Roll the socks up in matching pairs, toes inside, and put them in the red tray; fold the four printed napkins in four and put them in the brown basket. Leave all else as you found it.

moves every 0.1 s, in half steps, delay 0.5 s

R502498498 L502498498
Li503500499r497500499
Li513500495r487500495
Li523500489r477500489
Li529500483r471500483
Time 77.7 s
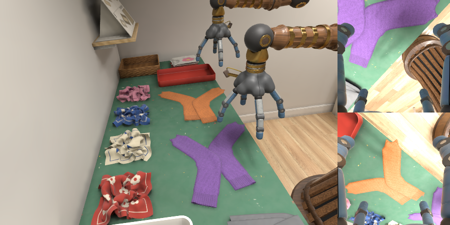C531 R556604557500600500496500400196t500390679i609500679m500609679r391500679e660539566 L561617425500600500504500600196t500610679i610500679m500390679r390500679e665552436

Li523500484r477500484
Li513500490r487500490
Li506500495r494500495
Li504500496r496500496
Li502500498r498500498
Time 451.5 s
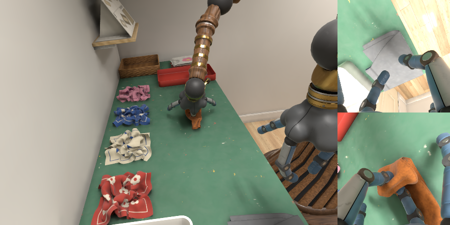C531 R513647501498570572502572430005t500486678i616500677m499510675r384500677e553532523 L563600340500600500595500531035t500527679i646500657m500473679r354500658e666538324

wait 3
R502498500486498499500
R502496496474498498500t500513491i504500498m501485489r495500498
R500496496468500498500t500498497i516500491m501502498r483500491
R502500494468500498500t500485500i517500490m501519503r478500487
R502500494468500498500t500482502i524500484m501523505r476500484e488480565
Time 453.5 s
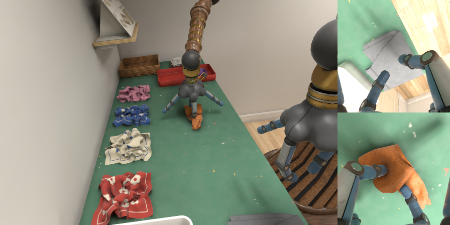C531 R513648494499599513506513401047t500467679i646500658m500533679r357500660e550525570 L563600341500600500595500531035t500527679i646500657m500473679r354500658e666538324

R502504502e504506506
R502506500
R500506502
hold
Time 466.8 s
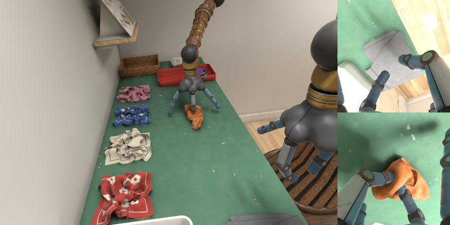C531 R514649499500600493499493400005t500488677i629500671m500512676r384500677e557529586 L563600340500600500595500531035t500527679i646500657m500473679r354500658e666538324

R503486480536496502500
R503488480536494502500
R503492480532494502500
R505498478528496502500
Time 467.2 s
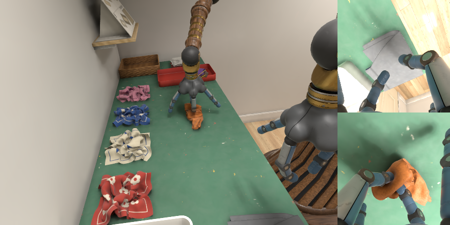C531 R514646496500599517501517401005t500487677i629500671m500512675r384500677e550524567 L563600341500600500595500531035t500527679i646500657m500473679r354500658e666538324

R505500478526496502500
R505500478526494502500
R505500478526494502500e522518395
R505502478526496502500t500517489
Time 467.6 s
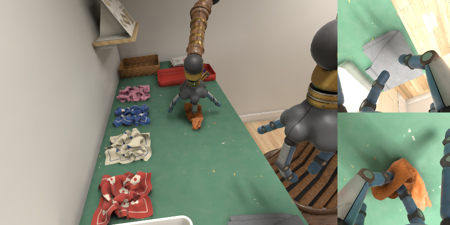C531 R514644492498591541504542409004t500487677i629500671m500511675r384500677e547523546 L563600340500600500595500531035t500527679i646500657m500473679r354500658e666538324

R505504480520496503500
R505510484516494503500
R503512486514494503500
R505512486512496503500
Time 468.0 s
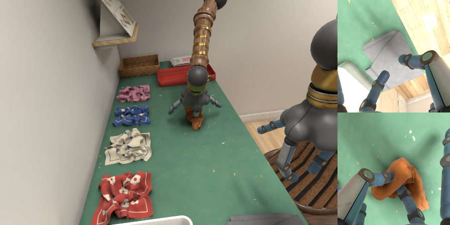C531 R514644488496581559507559419004t500487677i629500671m500511675r384500677e550526526 L563600341500600500595500531035t500527679i646500657m500473679r354500658e666538324

R506506492508496502500
hold
hold
hold
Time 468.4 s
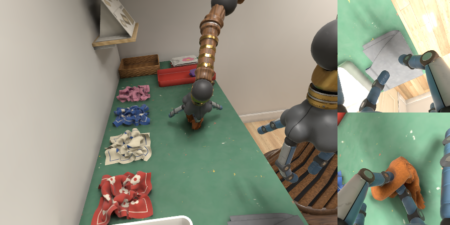C531 R515645484493572569508569428004t500487677i629500671m500510675r384500677e557532511 L563600340500600500595500531035t500527679i646500657m500473679r354500658e666538324

R502498502
hold
R502498500492500500500t500514491i502500499m500483488r497500498
R502498498480502499500t500500496i505500496m500499496r486500492
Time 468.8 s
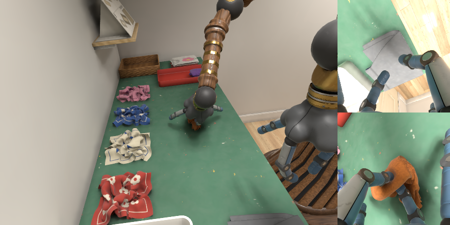C531 R515646482491569572509572431004t500487677i629500671m500510675r384500677e559534507 L563600340500600500595500531035t500527679i646500657m500473679r354500658e666538324

R502496496472502496500t500484501i514500489m500517503r483500491
R502494496470500496500t500479502m500524504r478500486
R504496494468502496500t500480503m500525505r483500487e474476564
R504496494468502496500t500491501m500513502r488500490
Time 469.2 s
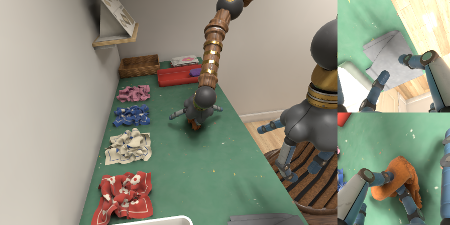C531 R515646482491571570509570430004t500487677i629500671m500510675r384500677e558533508 L563600340500600500595500531035t500527679i646500657m500473679r354500658e666538324

R502496494470502496500t500498500m500504501r493500494
R502498494470502494500t500501500i505500496
R502498494468502494500m500499500
R502500494468502496500t500501500i505500496
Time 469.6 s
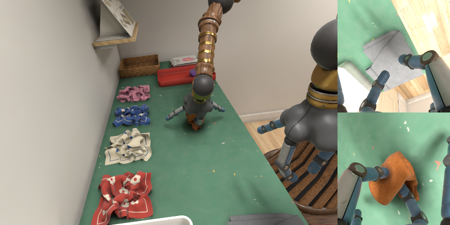C531 R515646480493585553510553416045t500467679i638500664m500531678r361500663e551527523 L563600341500600500595500531035t500527679i646500657m500473679r354500658e666538324

R504500494468502496500i504500496
R504500494468500496500e502506566
R502498496468500496500
R502496496468502496500
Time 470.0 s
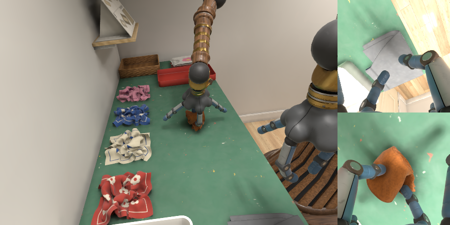C531 R516647477497595532510532406051t500465679i642500661m500535679r354500657e548525539 L563600340500600500595500531035t500527679i646500657m500473679r354500658e666538324

R504496496468502496500
R502496496468502498500
R502498498476502497500
R502502500488500499500
